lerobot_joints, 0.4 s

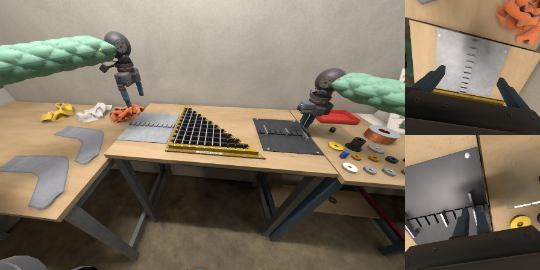R joints 99 66 -94 108 94 -92 42, 726 -415 43, 0 0 -100, 0 -100 0, 15. L joints 116 63 -104 108 -77 95 -46, 716 392 148, 0 0 -100, 100 0 0, 110. Torso joints 490. Base. Head 6 39. Camera 146 9 415, 77 8 -63, 11 -99 0
{"right_j1.pos": 99.0, "right_j2.pos": 66.0, "right_j3.pos": -94.2, "right_j4.pos": 108.0, "right_j5.pos": 94.4, "right_j6.pos": -92.2, "right_j7.pos": 41.9, "right_grip.pos": 14, "left_j1.pos": 115.7, "left_j2.pos": 63.2, "left_j3.pos": -103.7, "left_j4.pos": 107.7, "left_j5.pos": -76.6, "left_j6.pos": 95.0, "left_j7.pos": -46.1, "left_grip.pos": 100, "t1.pos": 489.8, "forward.pos": 0.0, "left.pos": 0.0, "turn_left.pos": 0.0, "pan.pos": 6.2, "tilt.pos": 38.6}

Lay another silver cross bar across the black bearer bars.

{"right_j1.pos": 97.7, "right_j2.pos": 66.2, "right_j3.pos": -94.5, "right_j4.pos": 108.2, "right_j5.pos": 93.5, "right_j6.pos": -90.9, "right_j7.pos": 41.9, "right_grip.pos": 14, "left_j1.pos": 115.7, "left_j2.pos": 63.2, "left_j3.pos": -103.7, "left_j4.pos": 107.7, "left_j5.pos": -76.6, "left_j6.pos": 95.0, "left_j7.pos": -46.1, "left_grip.pos": 100, "t1.pos": 489.8, "forward.pos": 0.0, "left.pos": 0.1, "turn_left.pos": 0.0, "pan.pos": 6.2, "tilt.pos": 38.5}
